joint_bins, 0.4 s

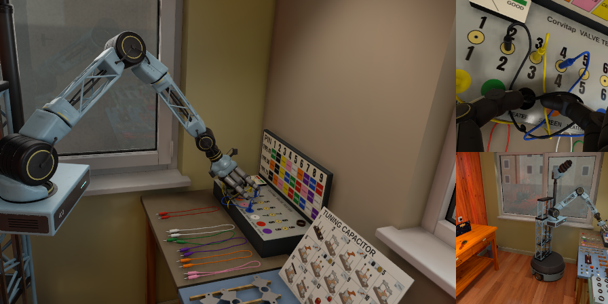R joints -60 49 -27 101 40 4 61, 730 468 865, 54 13 -83, 53 -82 22, 22, tips 0 -24 158, 30 122 159, 0 22 160, -30 125 156. Torso joints 501. Base. Camera 609 -1118 1631, 4 93 -35, 100 -2 8

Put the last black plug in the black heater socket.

94 151 79 111 118 173 165 37 128 128 128 128 128 128 128 128 128 128 128 128 128 128 128 128
